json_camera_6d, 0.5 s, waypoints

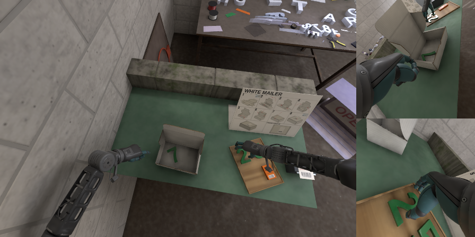R 392 202 908, 0 41 91, -77 -58 26, 72, tips 16 3 125, 24 90 125, 6 91 125, -10 41 66. L -214 203 788, -6 41 91, -82 50 -28, 0, tips 33 -78 95, 28 -109 122, 5 -40 64, -10 -38 59. Base. Head -5 66. Camera 1811, 0 -41 -91
{"right": {"position": [0.392, 0.202, 0.908], "rotation": [-0.633, 0.706, -0.316, -0.774, -0.576, 0.263], "gripper": 0.072, "thumb": [0.016, 0.003, 0.125], "index": [0.024, 0.090, 0.125], "middle": [0.006, 0.091, 0.125], "ring": [-0.010, 0.041, 0.066]}, "left": {"position": [-0.214, 0.203, 0.788], "rotation": [0.565, 0.766, -0.307, -0.823, 0.496, -0.278], "gripper": 0.000, "thumb": [0.033, -0.078, 0.095], "index": [0.028, -0.109, 0.122], "middle": [0.005, -0.040, 0.064], "ring": [-0.010, -0.038, 0.059]}, "base": [0.000, 0.000, 0.000], "head": [-0.088, 1.151]}

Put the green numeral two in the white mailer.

{"right": {"position": [0.391, 0.206, 0.919], "rotation": [-0.633, 0.709, -0.311, -0.774, -0.573, 0.269], "gripper": 0.068, "thumb": [0.015, 0.005, 0.125], "index": [0.024, 0.088, 0.125], "middle": [0.006, 0.089, 0.125], "ring": [-0.010, 0.041, 0.065]}, "left": {"position": [-0.214, 0.203, 0.788], "rotation": [0.565, 0.766, -0.307, -0.823, 0.496, -0.278], "gripper": 0.000, "thumb": [0.033, -0.078, 0.094], "index": [0.029, -0.109, 0.122], "middle": [0.005, -0.040, 0.064], "ring": [-0.010, -0.038, 0.059]}, "base": [0.000, 0.000, 0.000], "head": [-0.089, 1.151]}
